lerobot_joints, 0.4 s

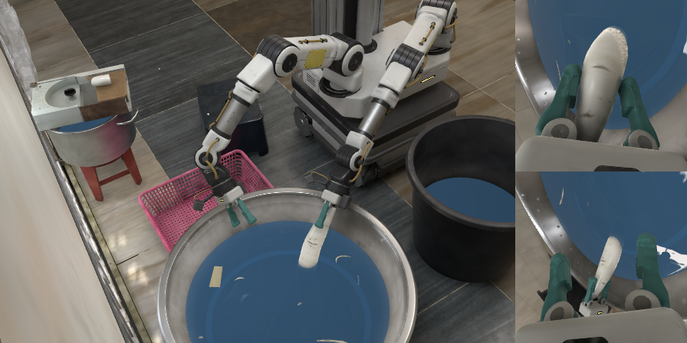R joints 78 56 -1 75 -127 -59 -39, 289 -655 266, 67 9 -74, -70 -26 -67, 72. L joints -59 85 15 40 -38 10 113, 361 -449 190, 31 -67 -68, -28 61 -74, 41. Torso joints 21. Camera 1118 -979 1360, -63 29 -72, 49 87 -8
{"right_j1.pos": 77.8, "right_j2.pos": 56.5, "right_j3.pos": -1.3, "right_j4.pos": 74.6, "right_j5.pos": -126.8, "right_j6.pos": -59.3, "right_j7.pos": -38.7, "right_grip.pos": 100, "left_j1.pos": -58.6, "left_j2.pos": 84.6, "left_j3.pos": 14.9, "left_j4.pos": 39.5, "left_j5.pos": -37.6, "left_j6.pos": 10.3, "left_j7.pos": 112.8, "left_grip.pos": 58, "t1.pos": 20.6}

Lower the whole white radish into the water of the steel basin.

{"right_j1.pos": 77.7, "right_j2.pos": 57.2, "right_j3.pos": -1.5, "right_j4.pos": 73.4, "right_j5.pos": -127.2, "right_j6.pos": -58.9, "right_j7.pos": -40.0, "right_grip.pos": 69, "left_j1.pos": -58.4, "left_j2.pos": 86.9, "left_j3.pos": 15.3, "left_j4.pos": 36.5, "left_j5.pos": -37.4, "left_j6.pos": 11.2, "left_j7.pos": 112.3, "left_grip.pos": 44, "t1.pos": 20.6}
